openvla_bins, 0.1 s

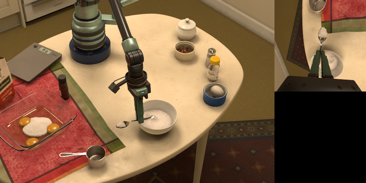R 9 90 1508, 8 84 54, -39 -48 79, 6. Camera 1190, -1 -74 -68

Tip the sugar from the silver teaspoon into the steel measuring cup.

119 137 121 128 133 132 1
